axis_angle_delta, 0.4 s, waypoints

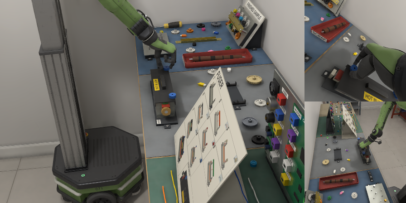R 375 -381 99, 0 0 -100, 100 -5 0, 12, tips 15 26 125, 16 63 125, 7 44 70, -10 42 61. Base. Camera 175 -1815 843, 8 84 -53, 99 -13 -6

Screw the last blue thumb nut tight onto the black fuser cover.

position: 0.0 0.1 0.0; rotation: 0.26 0.96 -0.13 0.1; gripper: 1.8; thumb: 0.0 -0.3 0.0; index: -0.1 0.4 0.0; middle: 0.0 0.0 0.1; ring: 0.0 -0.1 0.1
base: 0.0 0.0 0.0
